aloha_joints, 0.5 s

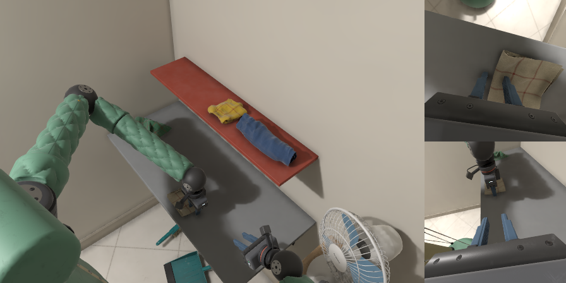R joints 63 47 -86 122 -85 33 -36, 581 36 156, -6 84 -53, 100 7 0, 28. L joints 73 62 -105 124 64 -74 70, 562 305 14, 0 6 -100, -5 100 6, 34. Torso joints 748. Base. Camera 208 -330 1164, 39 57 -72, 82 -57 0
[1.281, 1.088, -1.830, 2.159, 1.120, -1.283, 1.228, 0.31, 1.097, 0.818, -1.501, 2.125, -1.476, 0.582, -0.626, 0.26, 0.748, 0.000, 0.000, 0.000]

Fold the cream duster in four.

[1.279, 1.089, -1.832, 2.154, 1.121, -1.289, 1.223, 0.20, 1.097, 0.817, -1.501, 2.125, -1.475, 0.583, -0.626, 0.26, 0.748, 0.000, 0.000, 0.000]
